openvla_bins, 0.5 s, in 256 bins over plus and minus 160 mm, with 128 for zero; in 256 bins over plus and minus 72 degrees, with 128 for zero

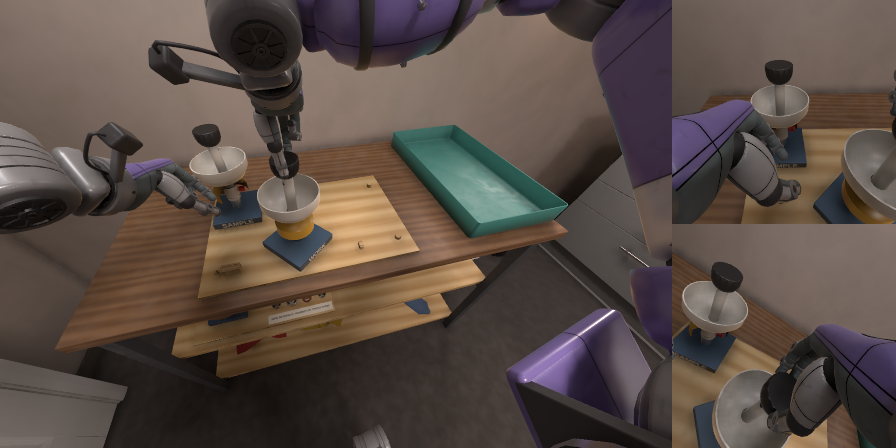R -93 -109 385, 0 68 73, -12 -73 68, 42, tips 12 18 124, 24 73 125, 6 76 125, -10 43 56. L -222 -38 398, 46 39 80, 49 64 -59, 16, tips 15 -25 124, 15 -69 126, 7 -44 74, -10 -40 66. Base. Head -24 47. Camera 447, 0 -68 -73

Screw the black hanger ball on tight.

128 128 128 129 142 142 72 129 126 129 129 130 129 128 129 129 128 128 128 128 128 128 128 128 128 42 128 128 128 128 128 128 128 128 128 128 128 128 128 128 128 128 128
